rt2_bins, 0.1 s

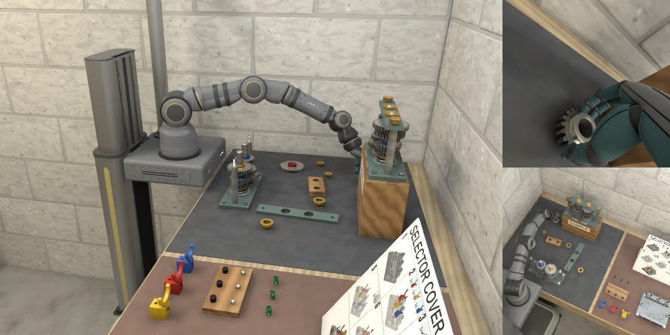R 700 81 844, 0 0 -100, 91 -41 0, 41, tips 13 13 104, 21 67 105, 5 67 105. Base. Camera 584 -1289 1478, -19 89 -41, 98 20 0

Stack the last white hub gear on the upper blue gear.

0 117 133 139 128 128 126 172 128 128 128 128 128 128 128 128 128 128 128 128
